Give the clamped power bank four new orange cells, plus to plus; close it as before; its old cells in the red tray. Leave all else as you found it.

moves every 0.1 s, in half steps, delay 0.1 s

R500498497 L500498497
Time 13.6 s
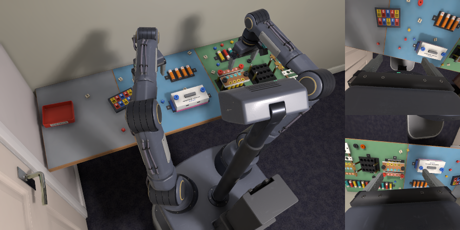C559 R581731459500600500414500449110e617675390 L483735437500600500586500551110e484678359

B505499494
B517497479
B530494462
B539491450
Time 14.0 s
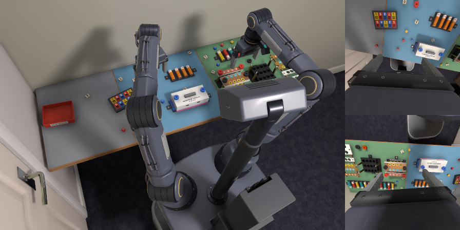C559 R584731461500600500412500453110e617675391 L486735444500600500588500547110e484678364

B538491452
B530493463
B514497481
hold
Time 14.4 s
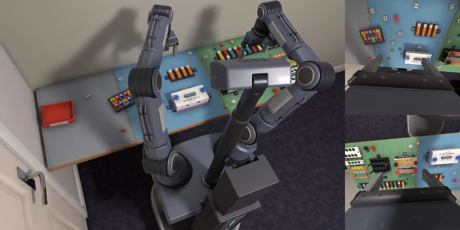C559 R595731473500600499406500465110e619675397 L495736468500600499594500535110e483678388

hold
hold
hold
hold
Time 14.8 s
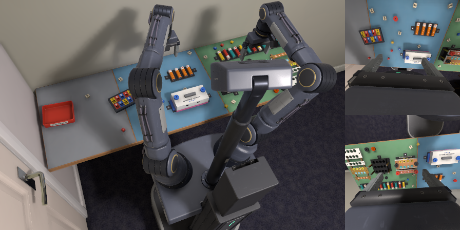C559 R595731471500600500406500465110e620675397 L495735466500600500594500535110e484678389

hold
hold
R482512493500522500460 L480502477
R463528490500548500460 L459506453
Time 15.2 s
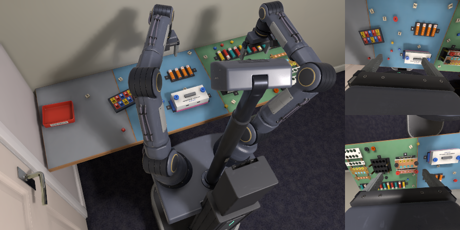C559 R595731471500600500406500467110e620675397 L495735466500600500594500535110e483678389

R441542485502572499460 L439510433
R428554481502592499500 L430512420
R420562480500604500460 L425512414
R417564480501610502460 L422512413
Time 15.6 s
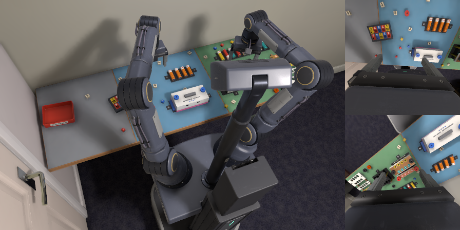C559 R582742469501600500403501525087e619675399 L482738452500600500594500535110e477674376

R419562479501610502460 L425512417500500500500
R419562479501608502468 L427512417
R417566480501612502500 L426512415
R420562480501608502500 L431512422
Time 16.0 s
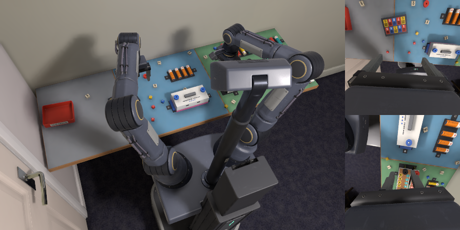C559 R564756465501600500451500587038e613674407 L465741434500600500594500535110e471673358

R423562481501604502500 L443510435
R431562482501594502500 L458506451
R452554486501568502500 L480502473
R474540492501540502500
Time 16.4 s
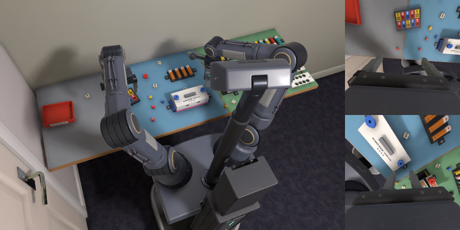C559 R548770461501600500521500598038e602674416 L453743422500600500594500535110e469674346

R490524497 L503498498
R499506498498504501500
R502498499 L502498499
R502498499501500502500
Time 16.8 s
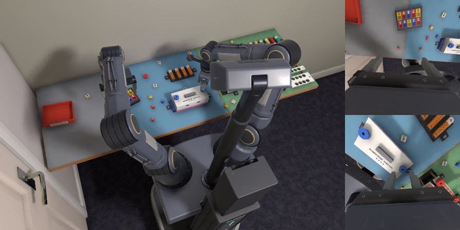C559 R546774461500600500533500594038e597675419 L453743421500600500594500535110e469674345

hold
R502498499500500500500
hold
hold
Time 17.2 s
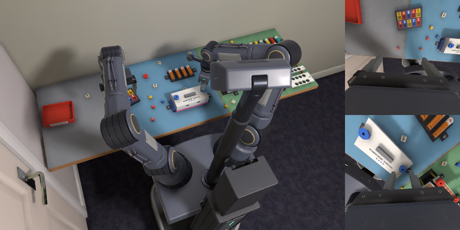C559 R546774461500600500533500594038e598675419 L453743421500600500594500535110e469674345

hold
hold
R500498497
L502498496
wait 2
L502498499
hold
R503514498500506500500
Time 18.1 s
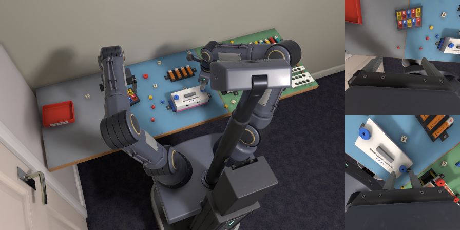C559 R546774461500600500533500594038e598675419 L453743421500600500594500535110e469674345

R503540498500514500500
R503550500500514500500
R503542500
R502526499
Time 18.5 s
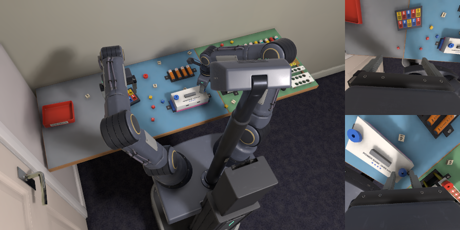C559 R546782461500600500540500592038e595675421 L453743421500600500594500535110e469674345

R500510497
hold
hold
R502498499500502500472
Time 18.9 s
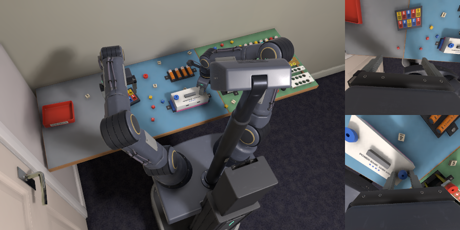C559 R546785461500600500540500592038e593676423 L453743421500600500594500535110e469674345

hold
hold
hold
hold
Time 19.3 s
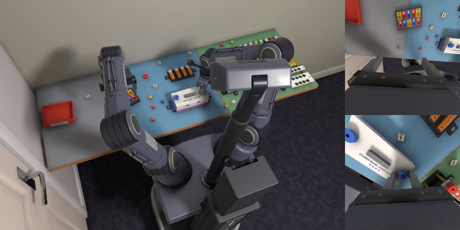C559 R546785461500600500541500591031e593676423 L453743421500600500594500535110e469674345

hold
hold
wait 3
R500498497500450500500
R500498497500400500500
